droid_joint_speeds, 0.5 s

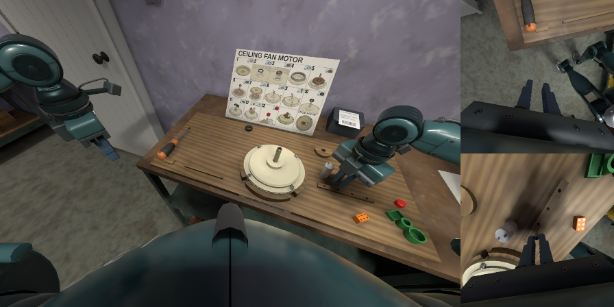R joints 65 78 -69 126 83 -90 114, 346 -322 70, 0 0 -100, -92 -40 0, 10. L joints 123 70 -114 121 103 -91 3, 370 303 174, 1 0 -100, -71 -71 0, 20. Torso joints 387. Base. Head 0 48. Camera 107 0 463, 67 0 -74, 0 -100 0

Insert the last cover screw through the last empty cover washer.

[0.29, -0.69, -0.08, 0.00, 0.07, -0.29, 0.66, 1.00, 0.00, 0.00, 0.00, 0.00, 0.00, 0.00, 0.00, 0.82, -0.001, 0.000, 0.000, 0.000, 0.00, 0.00]
